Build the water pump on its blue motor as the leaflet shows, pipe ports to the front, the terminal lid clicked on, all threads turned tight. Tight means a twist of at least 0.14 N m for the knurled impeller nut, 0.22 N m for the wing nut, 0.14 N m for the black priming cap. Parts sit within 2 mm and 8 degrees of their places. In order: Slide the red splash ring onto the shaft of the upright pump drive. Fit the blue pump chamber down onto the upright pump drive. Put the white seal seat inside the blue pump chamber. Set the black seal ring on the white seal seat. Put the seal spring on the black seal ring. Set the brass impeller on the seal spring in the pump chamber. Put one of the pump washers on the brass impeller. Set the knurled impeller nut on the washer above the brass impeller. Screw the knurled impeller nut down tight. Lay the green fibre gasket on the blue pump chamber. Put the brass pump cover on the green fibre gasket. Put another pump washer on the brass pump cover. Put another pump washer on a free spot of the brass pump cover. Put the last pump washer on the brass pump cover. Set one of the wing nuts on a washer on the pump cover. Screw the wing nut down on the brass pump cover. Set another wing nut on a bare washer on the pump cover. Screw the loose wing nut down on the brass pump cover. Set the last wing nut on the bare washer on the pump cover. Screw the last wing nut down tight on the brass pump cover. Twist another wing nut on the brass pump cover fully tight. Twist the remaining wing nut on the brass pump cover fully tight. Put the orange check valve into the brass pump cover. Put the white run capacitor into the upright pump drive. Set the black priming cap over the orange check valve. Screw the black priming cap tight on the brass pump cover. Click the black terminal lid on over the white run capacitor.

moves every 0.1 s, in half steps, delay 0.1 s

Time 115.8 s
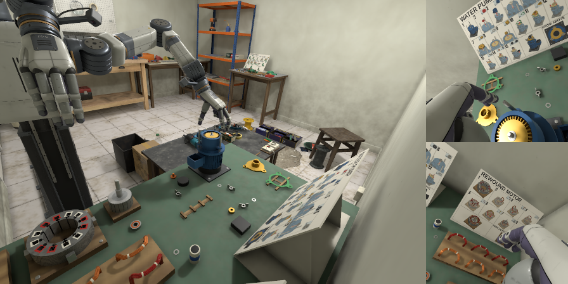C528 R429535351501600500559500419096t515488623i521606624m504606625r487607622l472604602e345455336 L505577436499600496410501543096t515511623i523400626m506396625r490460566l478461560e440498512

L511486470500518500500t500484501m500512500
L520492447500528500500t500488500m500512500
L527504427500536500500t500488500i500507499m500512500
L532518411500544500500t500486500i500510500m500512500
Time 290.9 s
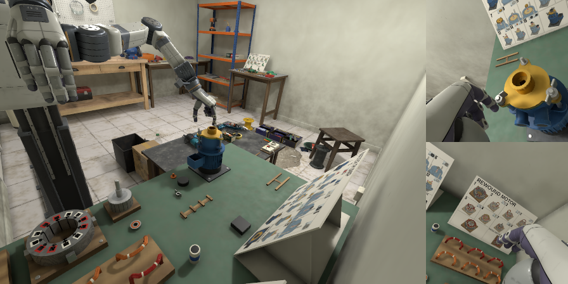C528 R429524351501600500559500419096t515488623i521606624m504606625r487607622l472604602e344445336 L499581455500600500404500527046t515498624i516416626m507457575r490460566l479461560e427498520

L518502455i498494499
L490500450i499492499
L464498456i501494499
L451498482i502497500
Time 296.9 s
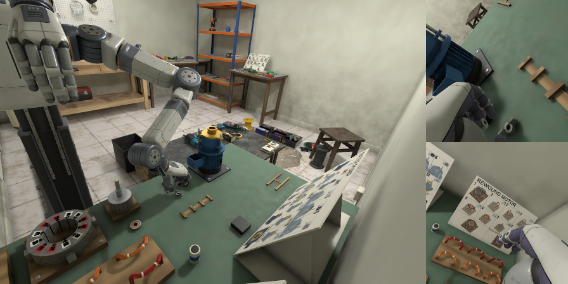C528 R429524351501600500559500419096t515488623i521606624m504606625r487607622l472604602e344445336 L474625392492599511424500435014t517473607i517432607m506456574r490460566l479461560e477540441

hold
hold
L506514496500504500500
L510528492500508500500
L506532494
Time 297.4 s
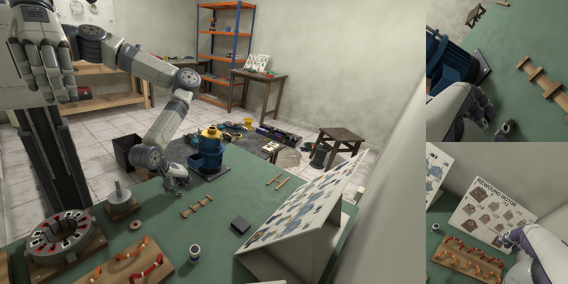C528 R429524351501600500559500419096t515488623i521606624m504606625r487607622l472604602e344445336 L475628391492599511422500437014t517473607i517432607m506456575r490460566l479461560e477541440

L502526498500504500500
L500520502
L500516502
hold
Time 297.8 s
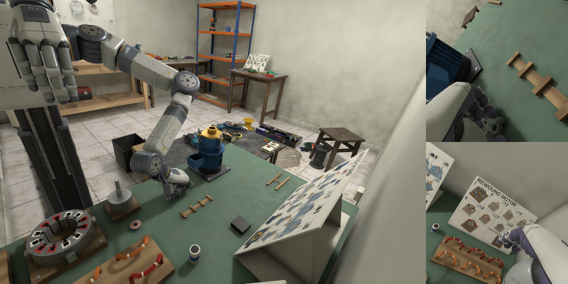C528 R429524351501600500559500419096t515488623i521606624m504606625r487607622l472604602e344445336 L475632391492599511421500438014t517473607i517432607m506456575r490460566l479461560e476543439

hold
hold
Lt500495500i500504501
hold
Li500505501
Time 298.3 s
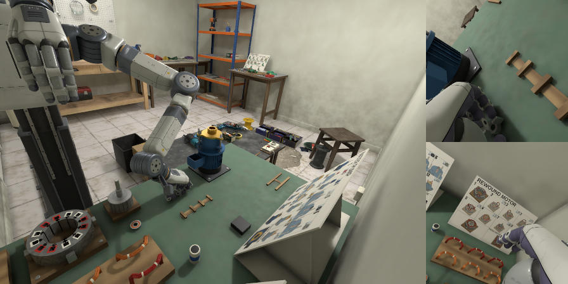C528 R429524351501600500559500419096t515488623i521606624m504606625r487607622l472604602e344445336 L475632391492599511421501438010t517470607i517434608m506456574r490460566l479461560e476543439

L498502500i501505500
Li501506500
Lt500503500i501506500
Lt500504500i500505500
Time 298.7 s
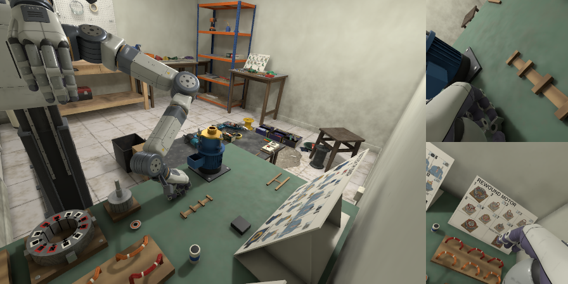C528 R429524351501600500559500419096t515488623i521606624m504606625r487607622l472604602e344445336 L475632391492599511421501438006t517469607i518440608m506456574r490460566l479461560e476543439

Li500505500
Li500505500
Li500505500
Li500505500
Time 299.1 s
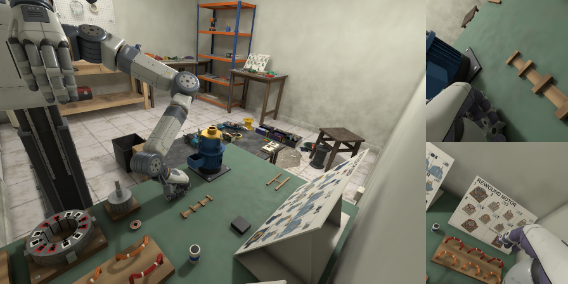C528 R429524351501600500559500419096t515488623i521606624m504606625r487607622l472604602e344445336 L475632392492599511421501438007t517472607i519445608m506456574r490460566l479461560e476543439

Lt500498499i500501499
Lt501495498i501503498m500500498r500499498l500499498
Lt501494498i501503497m500500497r500500497l501500497
Ll501500497
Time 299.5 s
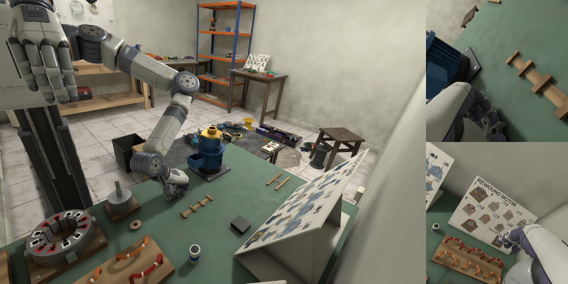C528 R429524351501600500559500419096t515488623i521606624m504606625r487607622l472604602e344445336 L475632391492599511421500438005t518470607i519444608m506456573r490460564l479461558e476543439

Li501505497m500500497r500500497l501499497
L502502500t499498498m500500497r500500497l501499497
Lm500500497
Lm500500497r500500497l500500498
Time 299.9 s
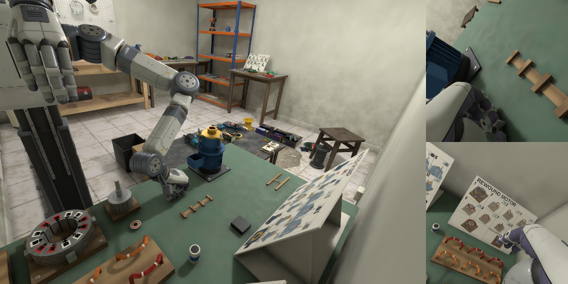C528 R429524351501600500559500419096t515488623i521606624m504606625r487607622l472604602e344445336 L475632391492599511421500438005t518469607i519443608m506456569r490460561l479460555e476543439

L500498500
L502480500m500500497r500499497l500500498
L506460500t499499498m500500497l500499498
L514436497500498500500t499500499i500504498r500499499l500499499
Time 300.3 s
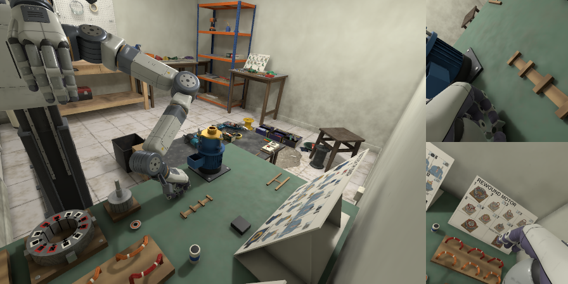C528 R429524351501600500559500419096t515488623i521606624m504606625r487607622l472604602e344445336 L475629391492599511421500438005t518469607i519443608m506456566r490459558l479460552e477541440

L524420493m500499500r500499500l500499501
L543410486500496500500m500500502r500499502l500500502
L559410482e514454507
L571414481500496500500e514452507
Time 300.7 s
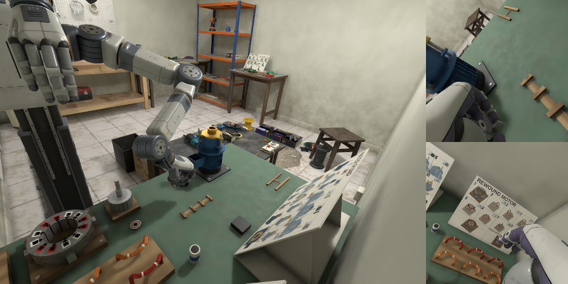C528 R429524351501600500559500419096t515488623i521606624m504606625r487607622l472604602e344445336 L482612389492599510422500437005t517470607i518444608m506456566r490458559l478459554e479534443

L581416485502496500500
L584420494500496500500
L588422502500496500500
L587426516500496500500
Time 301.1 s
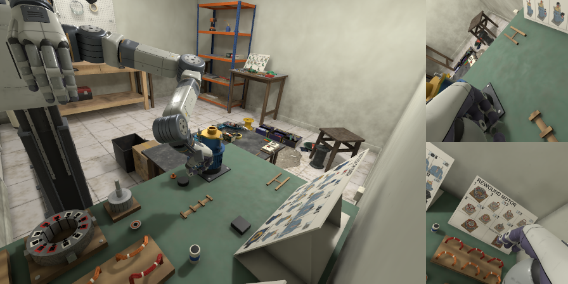C528 R429524351501600500559500419096t515488623i521606624m504606625r487607622l472604602e344445336 L499596387491599510424500435005t517470607i518444608m506456567r490458560l478459554e481526445

L585428530500496500500
L576432551500496498500
L563436571500496498500
L544446590500496500500e491466578
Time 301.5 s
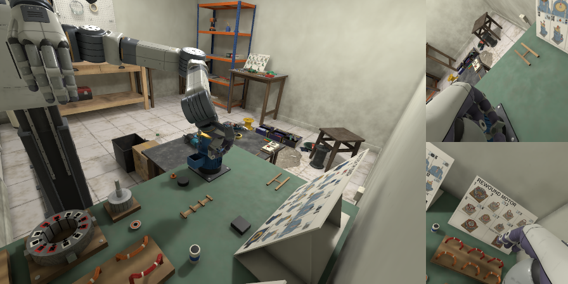C528 R429524350501600500559500419096t515488623i521606624m504606625r487607622l472604602e344445336 L513583396491599510426500433005t517470607i518444608m506456567r490458560l478459554e481520454

L524456603500496500500
L505468608500496500500
L492480606
L484490593500496500500
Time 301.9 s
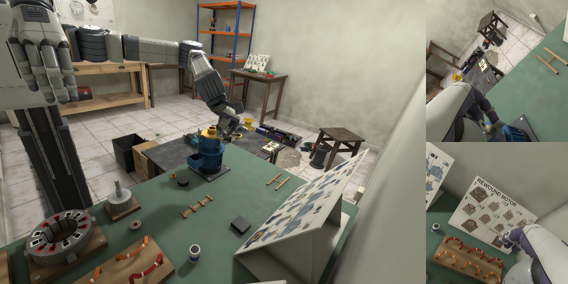C528 R429524351501600500559500419096t515488623i521606624m504606625r487607622l472604602e344445336 L516576417491599510428500431005t517470607i518444608m506456567r490458560l478459554e477515472

L481500577
L484512551
L489520532502498500500
L496516512
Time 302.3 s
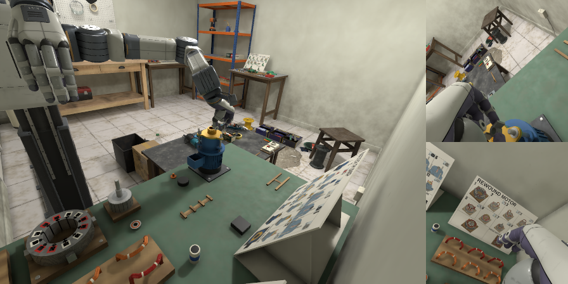C528 R429524351501600500559500419096t515488623i521606624m504606625r487607622l472604602e344445336 L513577428491599510429500430005t517470607i518444608m506456567r490458560l478459554e472513482

hold
L500502500
hold
hold
L506510494
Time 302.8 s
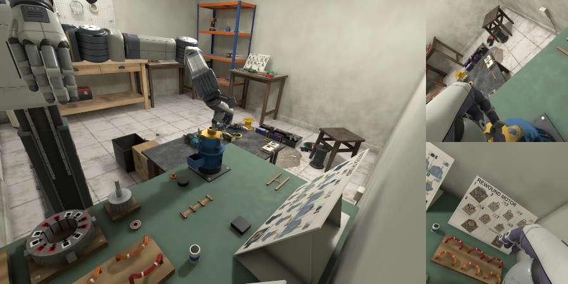C528 R429524351501600500559500419096t515488623i521606624m504606625r487607622l472604602e344445336 L513578429491599510429500429005t517470607i518444608m506456567r490458560l478459554e472513483

L510520488
L508520490
L504512496
L500508500
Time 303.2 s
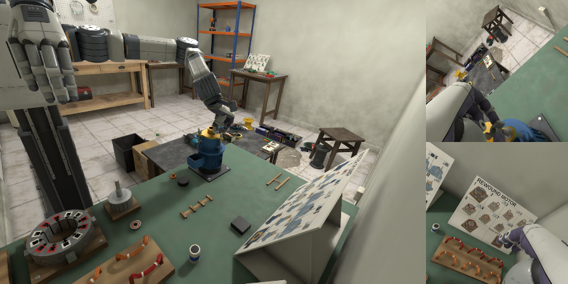C528 R429524351501600500559500419096t515488623i521606624m504606625r487607622l472604602e344445336 L514581427490599510429500429005t517470607i518444608m506456567r490458560l478459554e473514480

L498508500
L500506500
L500506500
hold
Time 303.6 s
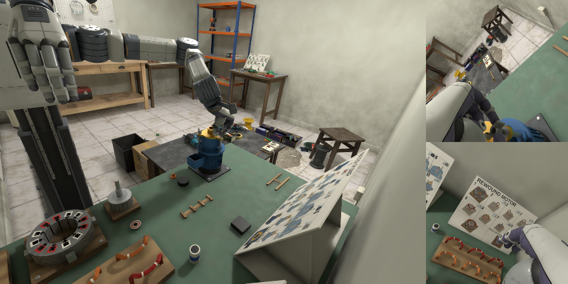C528 R429524351501600500559500419096t515488623i521606624m504606625r487607622l472604602e344445336 L514583427491599510429501429005t517470607i518444608m506456567r490458560l478459554e473514480

hold
hold
L500502500
L500504500
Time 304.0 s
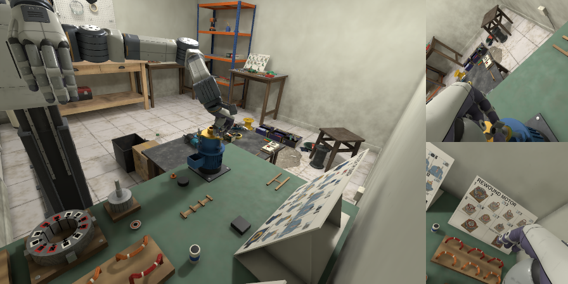C528 R429524351501600500559500419096t515488623i521606624m504606625r487607622l472604602e344445336 L514583427491599510429500429005t517470607i518444608m506456567r490458560l478459554e473514480

L500508500
L500508500
L500506500
hold
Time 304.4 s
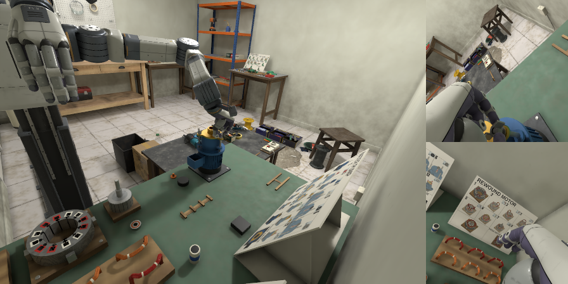C528 R429524351501600500559500419096t515488623i521606624m504606625r487607622l472604602e344445336 L514585427491599510429500429005t517470607i519444608m506456567r490458560l478459554e473514480

hold
Lt499500500i500502499m500500501
Lt499500500i500501500m500500499
Lt500502500i500498500m500500499
Lt500505501i500495500m500500499
Lt499510501i498485500m500500502r500501502l500500501
Lt498516507i497476505m500500505r500502503l500500502
Lt499518514i497472516m500500506r500502503
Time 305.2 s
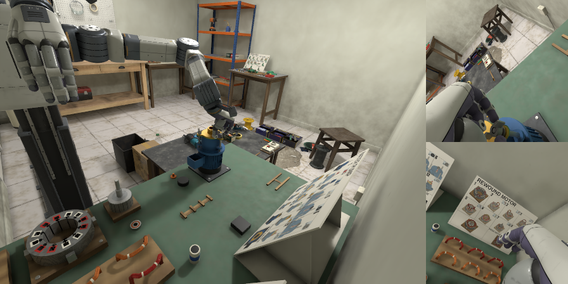C528 R429524351501600500559500419096t515488623i521606624m504606625r487607622l472604602e344445336 L514585427491599510429500429023t516481609i517429610m506456568r490459561l478459555e473514480

Lt499517515i498480516m500500505r500501503l500500502
Lt502510510m500500503
Lt501503504m500500502r500500502l500500502
Lt500501501r500499502l501502503
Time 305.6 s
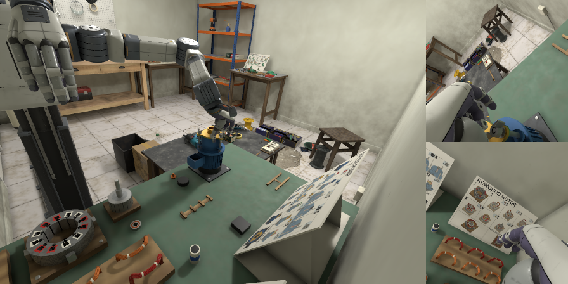C528 R429524351501600500559500419096t515488623i521606624m504606625r487607622l472604602e344445336 L514585427491599510429500429049t517497624i515409625m506456573r490460564l478459557e473514480

hold
Lt498501500
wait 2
L500498500
L500494500
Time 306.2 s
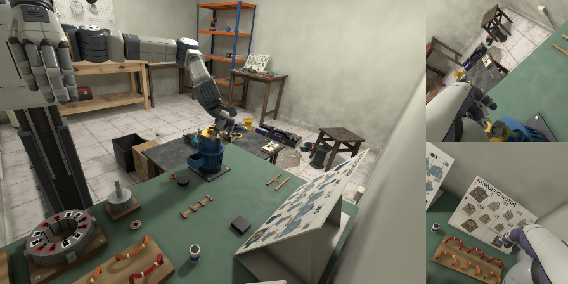C528 R429524351501600500559500419096t515488623i521606624m504606625r487607622l472604602e344445336 L514585427491599510429500429050t515497625i515409626m506456574r490460566l479461560e473514480

L500490500
L500488498
L496484496498500498500
L494484494496500498500
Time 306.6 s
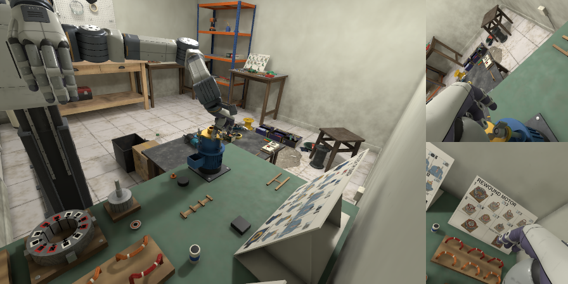C528 R429524351501600500559500419096t515488623i521606624m504606625r487607622l472604602e344445336 L514583427491599510429501429050t515497625i515409626m506456574r490460566l479461560e473514480

L492486494496500496500
L490490494496500496500
L488494492494500496500
L486498489494500494500
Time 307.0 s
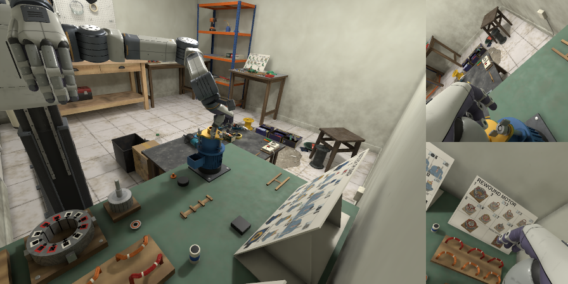C528 R429524351501600500559500419096t515488623i521606624m504606625r487607622l472604602e344445336 L512580426493600507429500429050t515497625i515409626m506456574r490460566l479461560e472514482

L485500487492500494500
L485502487492500494500
L487502487494500494500
L488502490494500496500
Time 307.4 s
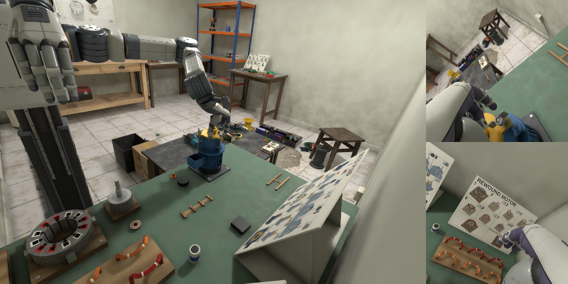C528 R429524351501600500559500419096t515488623i521606624m504606625r487607622l472604602e344445336 L510580423498600502429500429050t515497625i515409626m506456574r490460566l479461560e472513482

L490502492496500496500
L499502486
L511502470
L508500458
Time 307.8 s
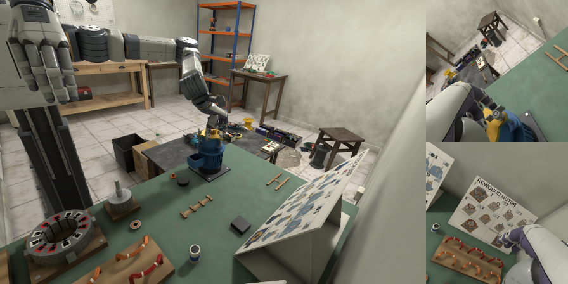C528 R429524351501600500559500419096t515488623i521606624m504606625r487607622l472604602e344445336 L509581421500600500429500429050t515497625i515409626m506456574r490460566l479461560e473514480

L490500454
L467500467
L453500486
L453500516i500505501
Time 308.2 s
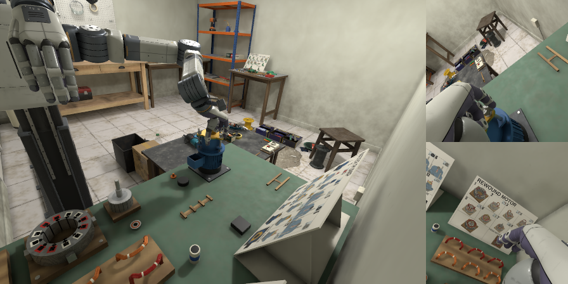C528 R430524351500600500559500419096t515488623i521606624m504606625r487607622l472604602e344445336 L506581413500600500429500429051t515497625i515406625m506456574r490460566l479461560e475516475

L466500541i500505500
L492500552i499504500
L518502549
L537502534i498499500
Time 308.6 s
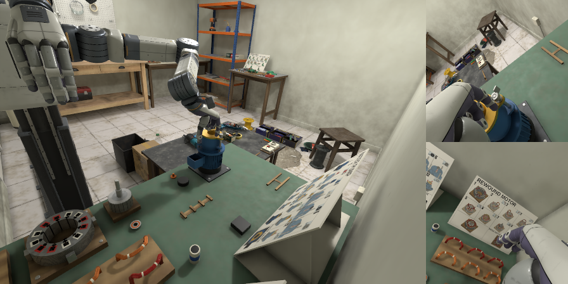C528 R429524351501600500559500419096t515488623i521606624m504606625r487607622l472604602e344445336 L501580420500600500429500430047t515497625i516414626m506456574r490460566l479461560e472514483

L550502510i499496499
L545502482i499493499
L534502457i500493499
L508502446i501495500e524504457
